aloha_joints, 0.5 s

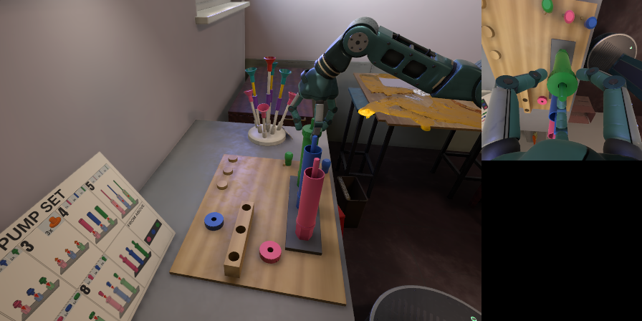R joints -8 27 85 -7 -72 -169, 591 57 221, 0 0 -100, -100 5 0, 55, tips 0 -36 153, 31 18 153, -31 18 153. Torso joints 840. Base. Camera 421 686 549, 44 -70 -56, -85 -53 -2
[-0.138, 0.476, 1.479, -0.130, -1.264, -2.956, 0.37, 0.000, -0.036, 0.153, 0.031, 0.018, 0.153, -0.031, 0.018, 0.153, 0.840, 0.000, 0.000, 0.000]

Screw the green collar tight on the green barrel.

[-0.199, 0.519, 1.399, -0.429, -1.366, -2.493, 0.22, 0.000, -0.030, 0.152, 0.027, 0.016, 0.152, -0.024, 0.014, 0.153, 0.840, 0.000, 0.000, 0.000]
